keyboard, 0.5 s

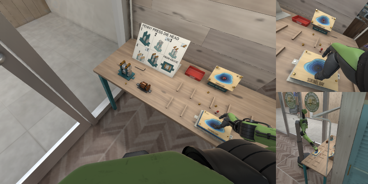R 487 702 222, -22 97 6, 66 10 74, 45, tips 15 6 125, 15 89 125, 6 43 74, -10 40 66. Base. Head -8 58. Camera 782, 0 85 53, 100 0 0

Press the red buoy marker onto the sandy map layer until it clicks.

> d39 f12 w30 i11 e10 j10 x17 thumb 0 8 0 index 0 -10 0
